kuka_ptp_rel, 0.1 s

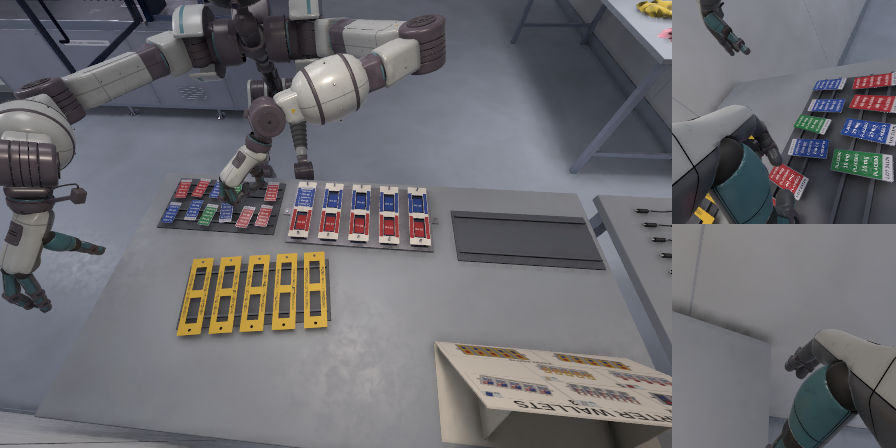R joints 131 45 -79 78 -122 88 -120, 948 -356 161, 0 0 -100, 86 -51 0, 119, tips 21 -14 152, 30 130 154, 6 130 155. L joints 147 40 -107 116 84 -47 30, 687 -18 73, 1 1 -100, -63 78 0, 20, tips 24 -30 133, 25 -86 136, 9 -55 92. Torso joints 274. Base. Camera 1284 214 761, -57 2 -82, 8 100 -3

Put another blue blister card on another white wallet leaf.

R: PTP_REL {A1 0.15, A2 0.00, A3 0.05, A4 0.00, A5 0.04, A6 0.10, A7 -0.05}
L: PTP_REL {A1 -1.57, A2 -1.27, A3 1.68, A4 -2.79, A5 6.84, A6 -0.55, A7 -11.89}
SET_torso({t1 -1.4})
